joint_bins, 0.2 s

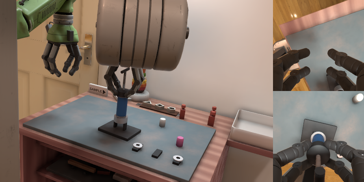R joints -27 -22 96 26 43 -125 152, 453 -6 148, 0 0 -100, 16 -99 0, 20, tips 19 -18 145, 18 18 145, -18 18 145, -18 -18 145. L joints 2 -34 84 65 66 -154 -136, 432 211 173, 0 0 -100, 94 -34 0, 30, tips 19 23 146, 18 -23 147, -18 -23 146, -18 23 147. Torso joints 810. Base. Camera -316 -377 429, 87 37 -31, 42 -90 10

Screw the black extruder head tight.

128 126 127 132 128 127 122 41 128 123 130 128 134 130 128 134 130 128 122 130 128 128 127 129 128 128 128 61 128 128 128 128 128 128 128 128 128 128 128 128 129 128 128 128
